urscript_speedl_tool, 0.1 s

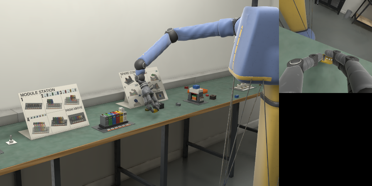R 123 782 2558, 44 74 -51, -56 -22 -80, 16, tips 0 -20 175, 15 7 172, -15 31 179. Base. Camera 853, 0 25 97, 100 -1 0

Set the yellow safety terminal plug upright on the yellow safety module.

speedl(in_tool([0.016, 0.004, -0.010, 0.00, 0.00, 0.00]), a=5)
rq_move(230)
set_thumb([0.000, -0.043, 0.006])
set_index([0.000, 0.040, 0.005])
set_middle([0.000, 0.032, 0.010])
set_base([0.000, 0.000, 0.00])
